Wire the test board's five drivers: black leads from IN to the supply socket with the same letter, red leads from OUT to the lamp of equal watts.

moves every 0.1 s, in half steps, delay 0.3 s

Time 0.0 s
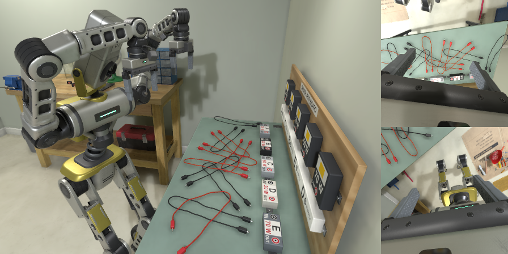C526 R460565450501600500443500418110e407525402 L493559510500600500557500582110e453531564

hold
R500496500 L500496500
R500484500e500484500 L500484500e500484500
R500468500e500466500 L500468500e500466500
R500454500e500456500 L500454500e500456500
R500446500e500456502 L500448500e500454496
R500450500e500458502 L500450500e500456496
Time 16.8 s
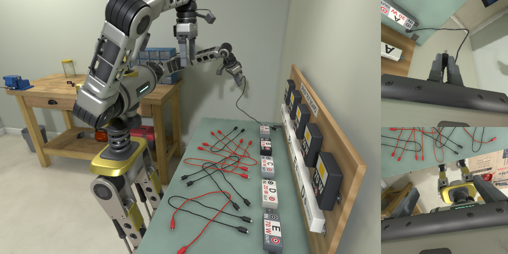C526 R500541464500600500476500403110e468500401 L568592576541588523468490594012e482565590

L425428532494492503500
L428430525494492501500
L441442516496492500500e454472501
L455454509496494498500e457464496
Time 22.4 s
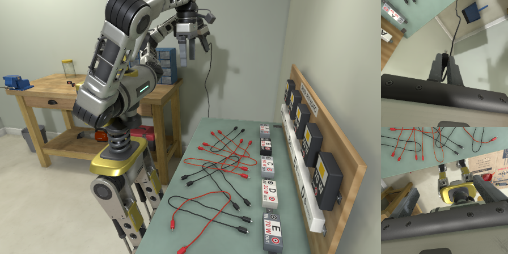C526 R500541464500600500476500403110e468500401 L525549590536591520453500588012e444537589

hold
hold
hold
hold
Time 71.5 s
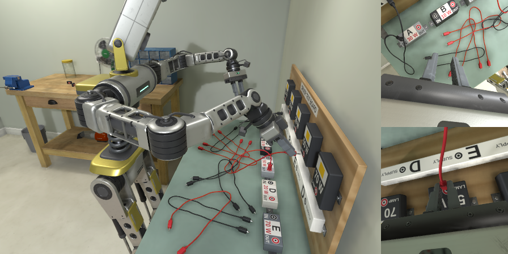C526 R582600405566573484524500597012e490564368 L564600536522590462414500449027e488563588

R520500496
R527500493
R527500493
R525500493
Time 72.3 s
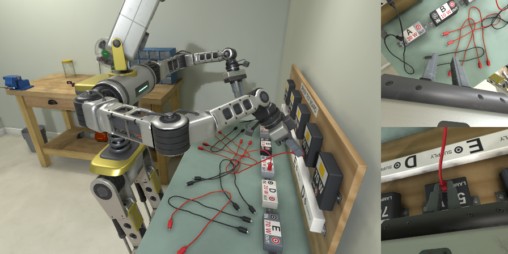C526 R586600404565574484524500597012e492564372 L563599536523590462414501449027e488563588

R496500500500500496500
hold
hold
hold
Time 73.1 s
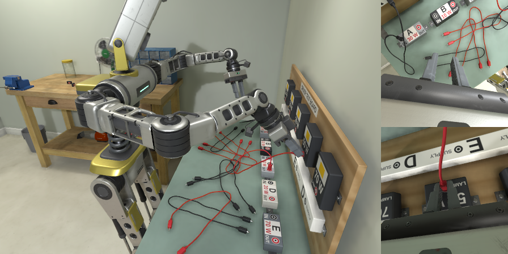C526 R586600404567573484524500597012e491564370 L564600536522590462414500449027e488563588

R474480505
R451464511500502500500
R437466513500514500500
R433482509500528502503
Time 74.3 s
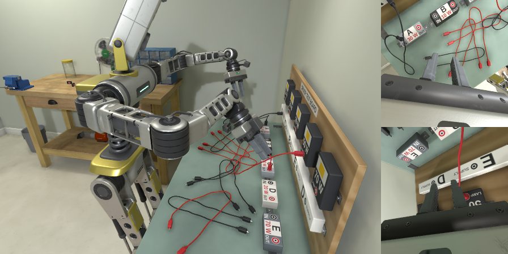C526 R560608407553574458563500578027e491566370 L564600536522590462414500449027e488563588

R474570499500534502500e515514529
R478570498500534502500e515516533
R482570498500534500500e514526535
R488564499500530500500
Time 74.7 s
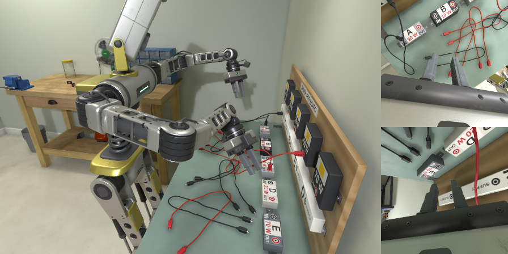C526 R554621407541574447579500561027e494571375 L564600536522590462414500449027e488563588

R492556499502522502500
R496542496502514500500
R498522498500508500500
R500506500500502500500
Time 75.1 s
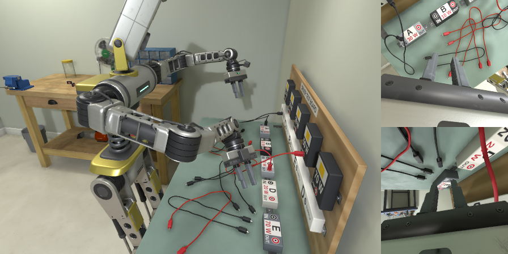C526 R551637407526574438592500539027e497578383 L564600536522590462414500449027e488563588

hold
hold
R510528479
R516552460500502500500
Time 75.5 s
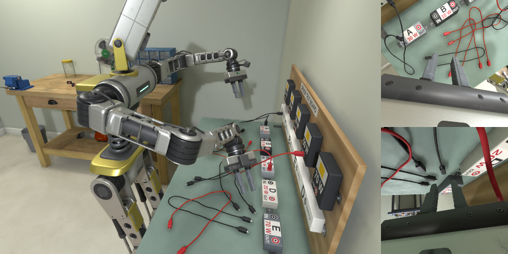C526 R550640407524574437593500536027e497580384 L564600537522590462414500449027e488563588

R512556465
R508542479
R503528492
R502516498
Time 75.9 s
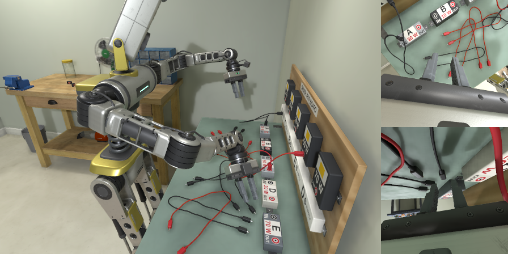C526 R553648401523574437594500535027e496582384 L564600536522590462414500449027e488563588

R500508500
R500502500
hold
R500500500500500500473
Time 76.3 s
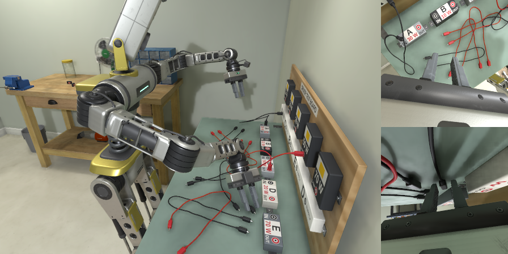C526 R553653399523574437594500535027e495586384 L564600536522590462414500449027e488563588

hold
hold
hold
hold
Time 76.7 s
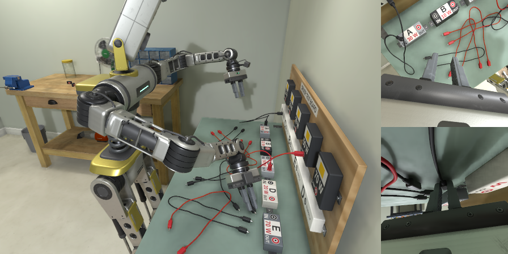C526 R553653399524574437594500535012e495586384 L564600536522590462414500449027e488563588

hold
R500484502510498503500
R500468502521494508500
R502468500527492509500
R502478502531492511500
R500480502535492510500
R500482504535492510500
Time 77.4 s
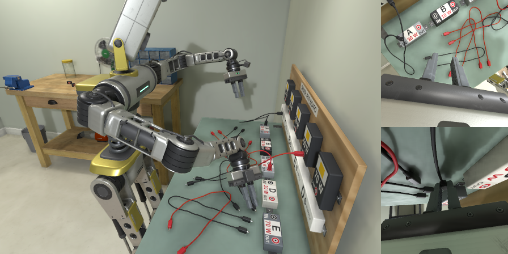C526 R553650400523579444593500537012e494583380 L564600536522590462414500449027e488563588

R500482504535494508500
R502482504537494508500
R502482504537494506500
R500482504537496506500
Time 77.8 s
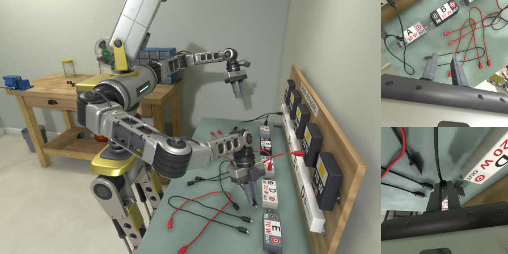C526 R553645400519592467591497542012e490580372 L564600536522590462414500449027e488563588

R500482504537498506500
R502480504537500504500
R503480506536500502500
R503480506536500502500
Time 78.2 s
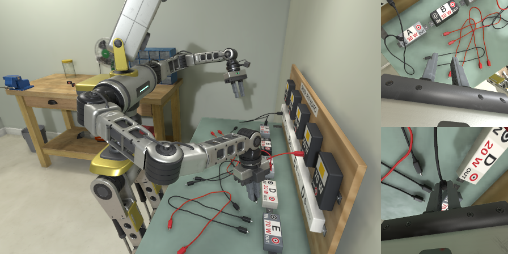C526 R554641401515599495589489544012e485580365 L564600536522590462414500449027e488563588

R503480506536502502500
R505480506536504502500
R505482508538504500500
R505482510538506498500
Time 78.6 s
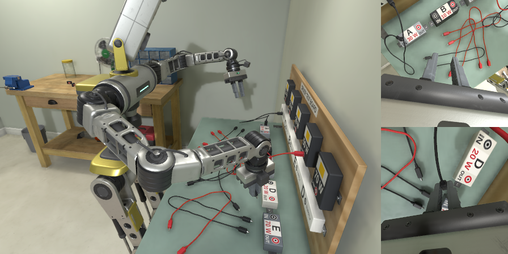C526 R554637402512597522589479540012e481581362 L564600536522590462414500449027e488563588

R505482510536508498500
R505480510536510500500
R505480510536512498500
R507482509534512499500
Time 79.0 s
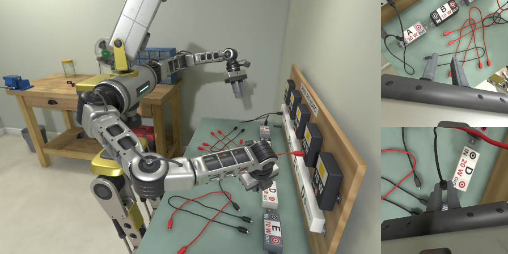C526 R555632404514585551591468528012e477586359 L564600536522590462414500449027e488563588

R507482513534514499500
R508482515534516499500
R509484513532518497500
R509484513532520497500
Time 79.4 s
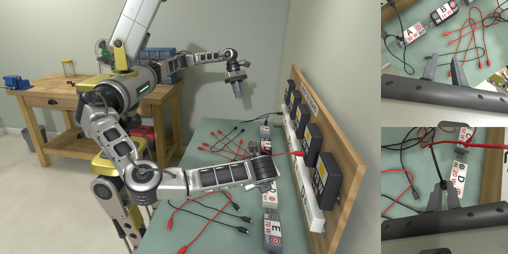C526 R557628406519571568592463512012e474589358 L564600536522590462414500449027e488563588

R510486515532522499500
R512486517530522499500
R512486517528524499500
R512488517528526499500
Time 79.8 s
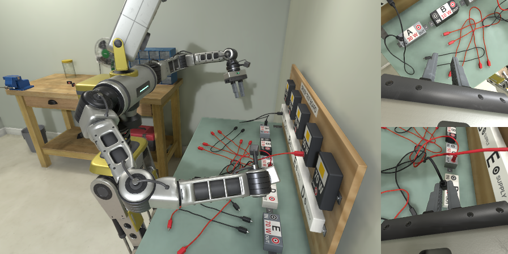C526 R558624409531551580591461490012e470595358 L564600536522590462414500449027e488563588

R512492517526528501500
R512494519524528502500
R514494519522530502500
R514498519522532504500
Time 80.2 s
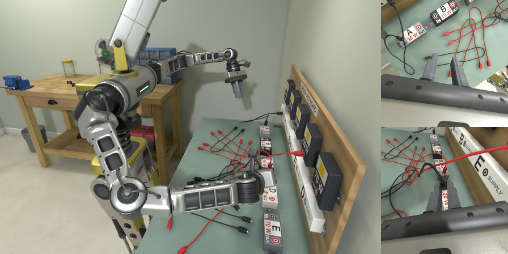C526 R561622413546533582587465465012e464601358 L564600536522590462414500449027e488563588

R514500519521532504500
R512504519519532506500
R514506519515534509500
R514508519513534509500
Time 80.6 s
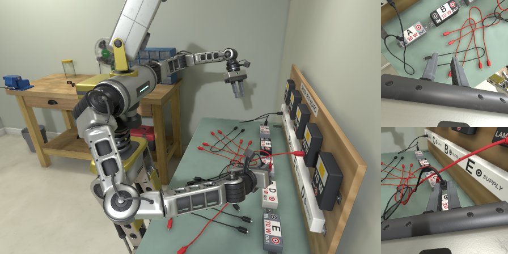C526 R564621417566519573575477438012e458607359 L564600536522590462414500449027e488563588

R512506517513530509500
R509508511511528509500e544430479
R511510507509528511500e546442493
R511518509505530514500e547454507
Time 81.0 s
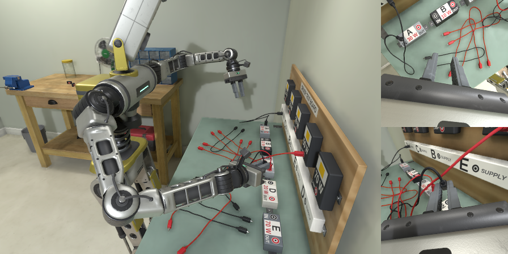C526 R567622421580515558560488421012e459604357 L564600536522590462414500449027e488563588

R511518511506534516500
R511518511506534519500
R511520509504532522500
R511520507502532522500
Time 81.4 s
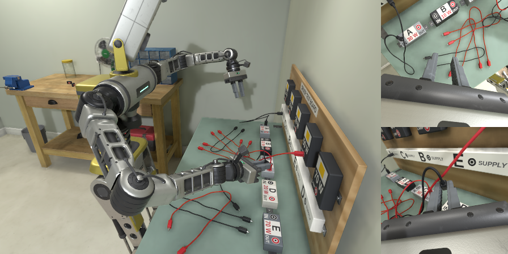C526 R569624424589518541542498409012e469591355 L564600536522590462414500449027e488563588

R511522507500530522500
R509522507500530524500
R507516505500524520500e533486531
R502508502499512510500
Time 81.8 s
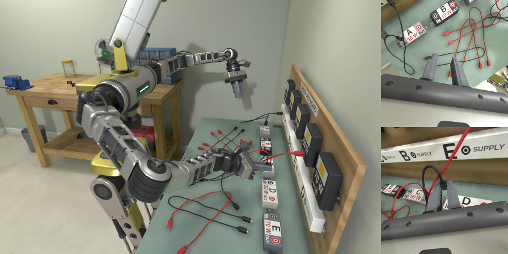C526 R572629426593533516515506401012e480587363 L564600536522590462414500449027e488563588

hold
hold
hold
R504508502499510512500
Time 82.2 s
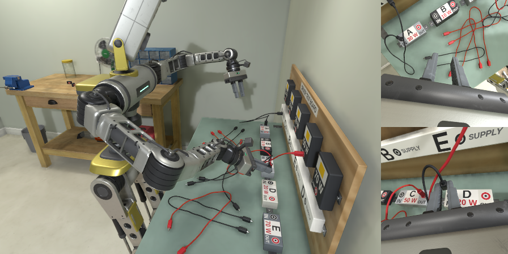C526 R573631427590543503501507400012e485586368 L564600537522590462414500449027e488563588

R508518501498520524500
R510522503497524528500
R508522501497524528500
R508522501497520526500
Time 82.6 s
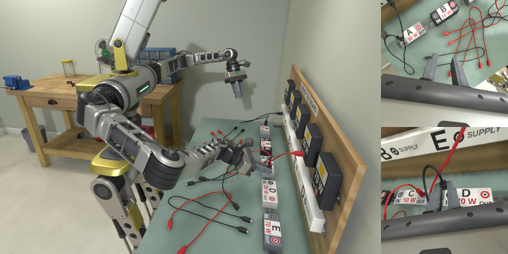C526 R573632426589546501497507400012e486585369 L564600536522590462414500449027e488563588

R506524499496514522500
R504516500499508512500
R502506500500502504500
hold
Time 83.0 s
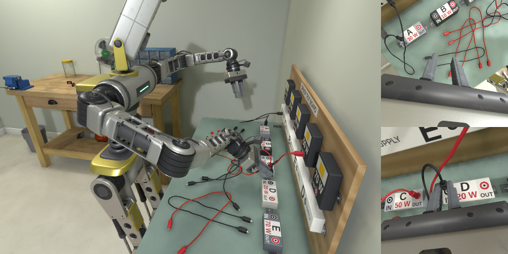C526 R575637427576564485479502402012e493584378 L564600536522590462414500449027e488563588

hold
hold
hold
R500506498
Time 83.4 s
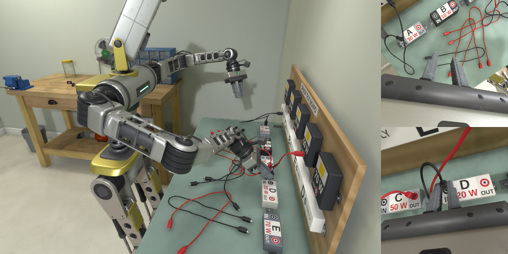C526 R576639427571568483476500403012e494584381 L564600536522590462414500449027e488563588

R500512498500500502500
R500514500
R500512502
R500510500e502498502
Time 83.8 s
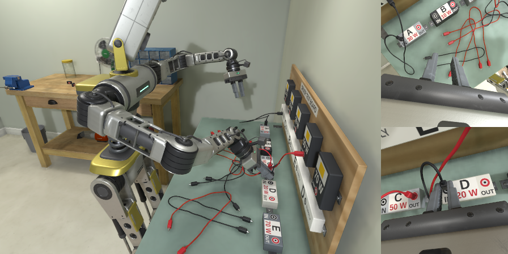C526 R576640426571568483476500403012e494584381 L564600536522590462414500449027e488563588

R500512500
R500518500
R500526500
R500530500
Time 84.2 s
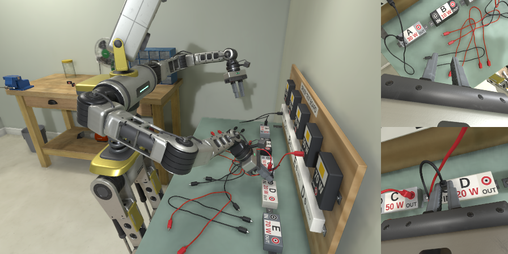C526 R576642426571568483476500403012e494585381 L564600536522590462414500449027e488563588

R500532500
R500540500
R500548500
R500550500
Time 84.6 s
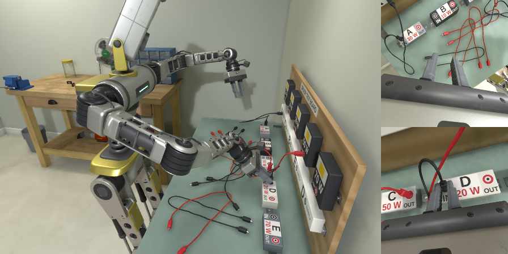C526 R576644427572567482476500403012e494586382 L564599536523590462414501449027e488563588

R500546498
R500524498
R500502500
R500498500e504486500
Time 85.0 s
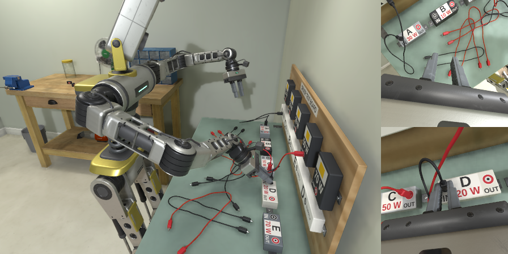C526 R576644427574565482476500403012e494587382 L563599537523590462414501449027e488563588

R500496500
hold
hold
R500502500500500500504
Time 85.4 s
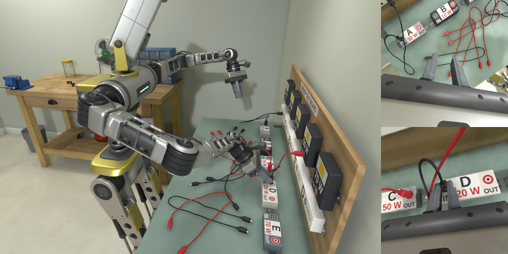C526 R576644427571568483476500403012e494586382 L564600537522590462414500449027e488563588

R500506500500500500512
hold
R496500500
R476474504
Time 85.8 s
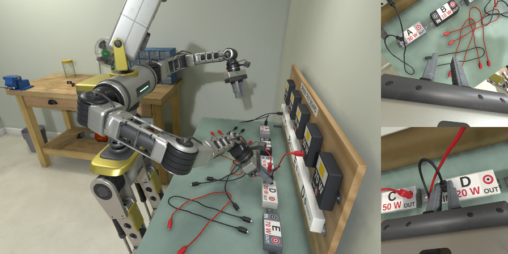C526 R576644426571569483476500403023e494586382 L564600536522590462414500449027e488563588

R457450508500498500500
R455448509499490506500
R460462506499480514503
R472474503500474518500e491462467
